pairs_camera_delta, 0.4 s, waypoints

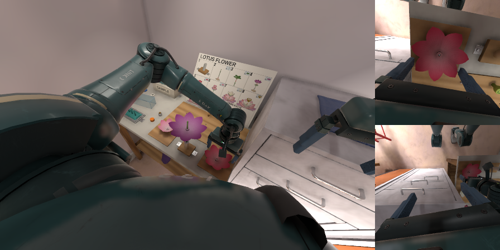R 296 64 254, 0 65 76, -93 -29 24, 110. L 147 121 554, -1 65 76, -78 -48 40, 110. Base. Head 34 49. Camera 536, 0 -65 -76

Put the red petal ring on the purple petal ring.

R: position x=+0 y=+0 z=+0 | L: position x=+0 y=+2 z=+2 grip=-40 | base forward=+0 left=+0 turn_left=+0.0
